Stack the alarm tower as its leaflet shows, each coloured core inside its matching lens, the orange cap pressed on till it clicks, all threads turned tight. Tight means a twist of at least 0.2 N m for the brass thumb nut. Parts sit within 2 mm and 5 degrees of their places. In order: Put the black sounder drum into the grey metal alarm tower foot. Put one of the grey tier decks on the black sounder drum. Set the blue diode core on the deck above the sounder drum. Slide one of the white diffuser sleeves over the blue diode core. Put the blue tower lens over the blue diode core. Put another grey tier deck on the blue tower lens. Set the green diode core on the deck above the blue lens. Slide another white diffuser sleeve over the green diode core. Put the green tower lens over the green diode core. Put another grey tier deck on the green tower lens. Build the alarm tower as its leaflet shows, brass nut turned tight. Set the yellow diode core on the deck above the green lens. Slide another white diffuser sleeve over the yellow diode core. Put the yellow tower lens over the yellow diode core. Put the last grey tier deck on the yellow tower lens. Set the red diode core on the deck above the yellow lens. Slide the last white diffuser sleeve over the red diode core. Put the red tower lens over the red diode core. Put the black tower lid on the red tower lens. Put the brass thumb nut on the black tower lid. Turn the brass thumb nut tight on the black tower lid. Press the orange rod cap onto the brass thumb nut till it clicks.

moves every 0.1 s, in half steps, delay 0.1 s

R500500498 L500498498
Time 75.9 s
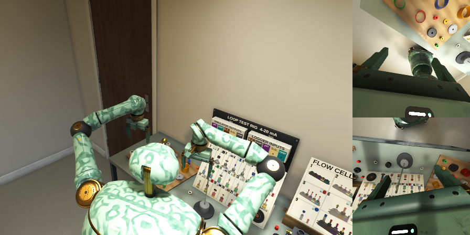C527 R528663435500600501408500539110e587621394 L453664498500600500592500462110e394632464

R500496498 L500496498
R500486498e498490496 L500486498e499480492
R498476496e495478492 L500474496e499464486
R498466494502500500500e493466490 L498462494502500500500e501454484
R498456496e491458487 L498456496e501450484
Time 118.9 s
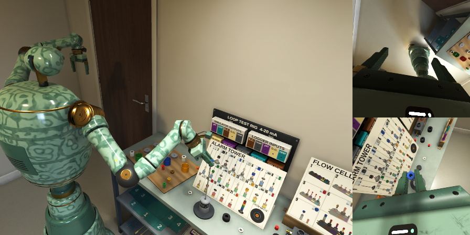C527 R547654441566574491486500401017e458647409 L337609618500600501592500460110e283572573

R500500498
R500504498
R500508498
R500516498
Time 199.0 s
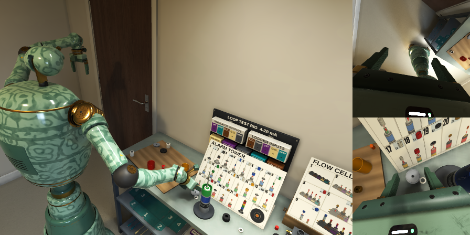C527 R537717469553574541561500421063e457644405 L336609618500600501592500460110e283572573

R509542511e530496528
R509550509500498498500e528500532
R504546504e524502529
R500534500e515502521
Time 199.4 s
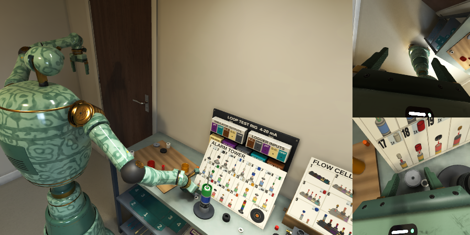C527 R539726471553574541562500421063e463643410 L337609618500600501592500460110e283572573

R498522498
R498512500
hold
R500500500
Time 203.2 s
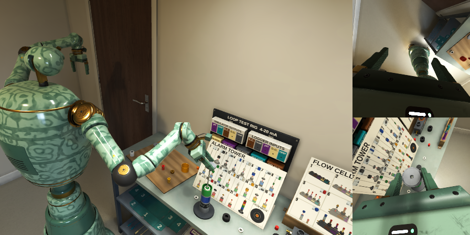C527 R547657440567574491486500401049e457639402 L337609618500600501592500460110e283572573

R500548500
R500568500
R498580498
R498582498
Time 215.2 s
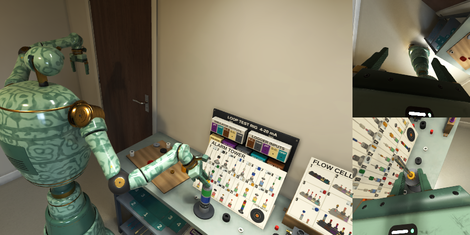C527 R547684441566574491486500401032e448660411 L337609618500600501592500460110e283572573

R443478512
R423476525500498500510
R429488553500496500500e472522506
R445506580500492502500e494524524
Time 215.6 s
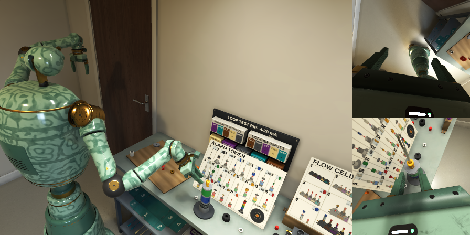C527 R536681443567574491486500401042e442662409 L337609618500600501592500460110e283572573

R462518599500490502500e508522536
R469522606500490502500
R471522606500490500500
R469522606500488500500
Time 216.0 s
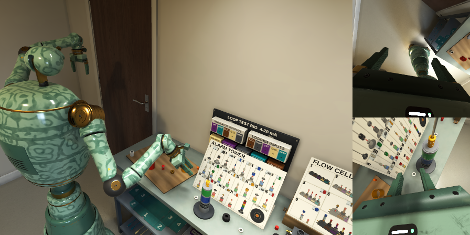C527 R527683462567574495492500400042e442667415 L337609618500600501592500460110e283572573

R469524604500488500500
R469524604500488500500
R471524604502490502500e512524565
R471522604502490502500e508524570
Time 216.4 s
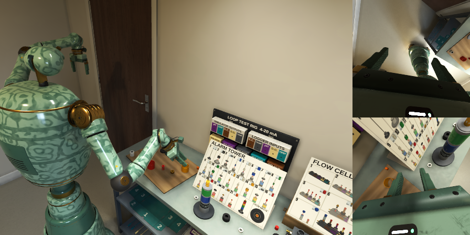C527 R520688484567574500500499400042e447670426 L336609618500600501592500460110e283572573

R469522606502488500500e506518570
R469522604500488500500
R469524604500488500500
R469524604502488500500
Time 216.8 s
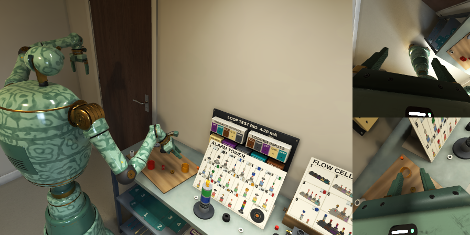C527 R514693507567574505508500400042e448675441 L336609618500600501592500460110e283571573

R469524604502488500500
R469522604502490500500
R469522604500490502500
R469522604500488502500
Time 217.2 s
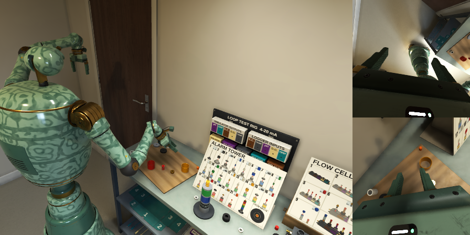C527 R508698529566574510515500401042e448676457 L337609618500600501592500460110e283572573

R469524604502488500500
R469524604502488500500
R468524602502488500500
R468524602502488500500
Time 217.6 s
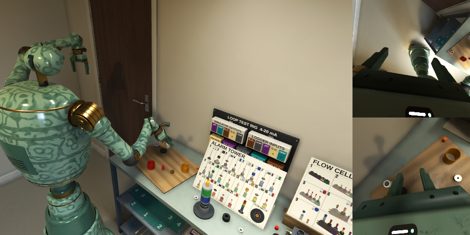C527 R501703551565574515523500403042e448674473 L337609618500600501592500460110e283572573

R472530598500490502500
R477534586500492502500
R488536557502494502500
R500534524502496500500
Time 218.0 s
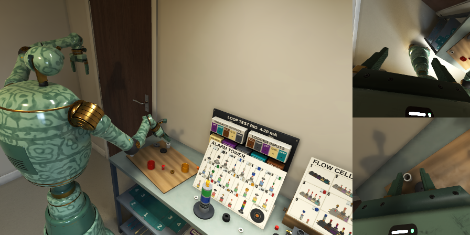C527 R496709572564574519529499404042e445669490 L336609618500600501592500460110e283571573

R504524504
R502510498
hold
hold
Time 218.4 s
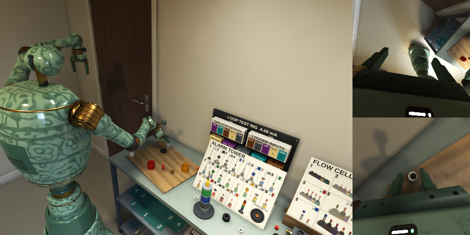C527 R496714575564574521531500405042e445667493 L337609618500600501592500460110e283572573

R502512500
R506524502
R508540501
R508548501
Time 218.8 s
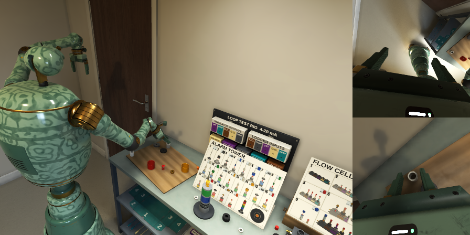C527 R496717575564574520531500405042e445667494 L336609618500600501592500460110e283572573

R504544502
R500530500
R498516500
R500510498
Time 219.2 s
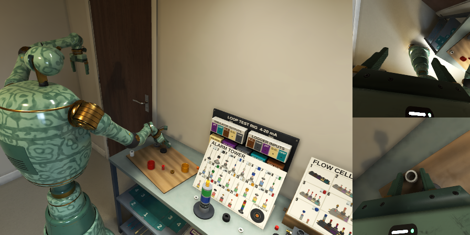C527 R498725576564574520531500405042e444665497 L337609618500600501592500460110e283572573

hold
R500500500500500502500
hold
R500498498500500500482
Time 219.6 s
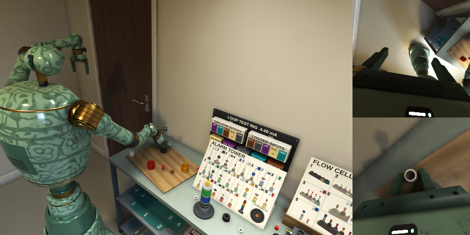C527 R498727576563574521531500405042e444665497 L336609618500600501592500460110e283572573

R498500498
hold
hold
R500490500
